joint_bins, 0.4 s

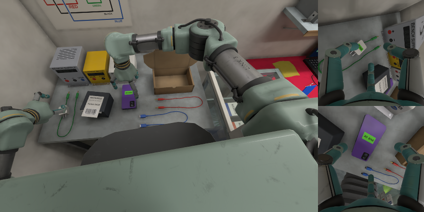R joints 81 2 -97 80 110 -96 -156, 494 70 114, 2 2 -100, -10 -99 -2, 119, tips 0 -67 147, 59 33 147, -58 34 147. L joints -10 43 8 127 50 -87 -123, 449 431 110, 69 14 -71, 69 14 71, 67, tips 0 41 147, 36 -20 146, -36 -21 147. Torso joints 494. Base. Head -10 62. Camera 89 -7 649, 45 -8 -89, -17 -99 0

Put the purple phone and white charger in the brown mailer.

128 124 128 122 131 125 124 213 128 128 128 128 128 128 128 128 128 127 126 131 127 129 129 126 121 128 128 128 128 128 128 128 128 128 127 128 128 128 128 128
